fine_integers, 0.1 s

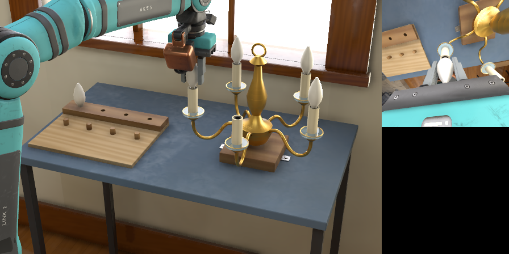R 694 -237 222, 0 0 -100, -4 -100 0, 34. Base. Camera -699 -711 912, 82 28 -49, 32 -95 -1
69449,-23707,22234,31378,-626,-39,3364,0,0,0

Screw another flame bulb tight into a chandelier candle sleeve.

69500,-23619,22204,31352,-1641,-55,4364,4,0,-1
